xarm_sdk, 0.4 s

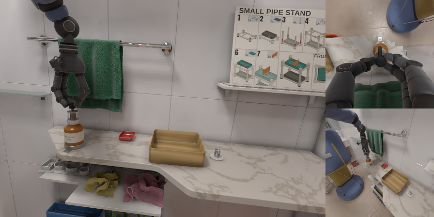R 477 236 183, 1 0 -100, -92 38 -1, 19, tips 0 -21 175, 15 20 177, -15 21 177. Camera 702 -460 345, 17 95 -25, 98 -16 7
arm.set_servo_cartesian([477.2, 236.4, 183.1, -179.5, 0.1, -112.5])
arm.set_gripper_position(105)
arm.move_thumb(0.0, -21.0, 175.3)
arm.move_index(15.2, 20.1, 176.6)
arm.move_middle(-15.2, 20.7, 176.9)

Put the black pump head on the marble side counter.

arm.set_servo_cartesian([476.6, 237.1, 190.1, -179.5, 0.2, -112.5])
arm.set_gripper_position(22)
arm.move_thumb(0.0, 8.7, 160.5)
arm.move_index(15.2, -2.0, 167.5)
arm.move_middle(-15.2, -2.2, 167.9)
